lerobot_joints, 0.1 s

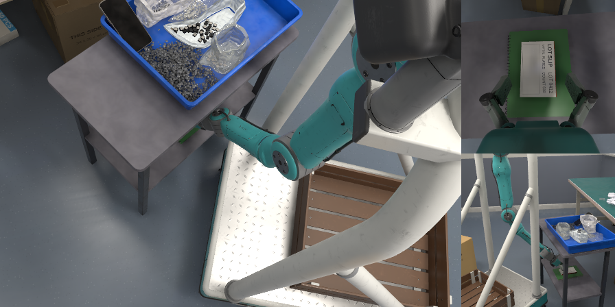R joints 50 -3 48 -99 11 -91, 601 -293 334, 57 -39 -72, -57 -82 0, 96. Camera 582 415 1726, -11 -39 -91, -97 -16 19
{"j1.pos": 50.1, "j2.pos": -3.3, "j3.pos": 47.9, "j4.pos": -99.3, "j5.pos": 10.7, "j6.pos": -91.3, "grip.pos": 100}

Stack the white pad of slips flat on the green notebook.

{"j1.pos": 51.1, "j2.pos": -8.0, "j3.pos": 56.0, "j4.pos": -116.5, "j5.pos": 12.1, "j6.pos": -75.0, "grip.pos": 100}
